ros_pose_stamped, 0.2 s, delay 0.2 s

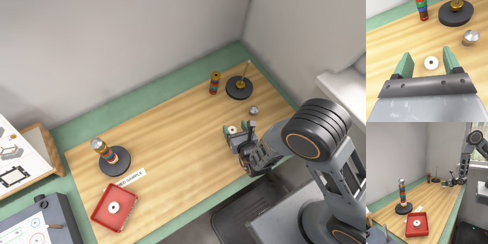R 480 31 879, 89 -23 -40, -25 -97 0, 66. Base. Camera 264 374 1717, 37 -20 -91, -50 -86 -1
pose: {position: {x: 0.4795, y: 0.0307, z: 0.8794}, orientation: {x: 0.830, y: -0.105, z: 0.543, w: 0.071}}
gripper: {position: 0.0661}
base: {forward: 0.0000, left: 0.0000, turn_left: 0.000}

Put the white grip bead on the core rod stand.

pose: {position: {x: 0.4808, y: 0.0278, z: 0.8773}, orientation: {x: 0.828, y: -0.107, z: 0.545, w: 0.074}}
base: {forward: 0.0001, left: 0.0000, turn_left: 0.000}
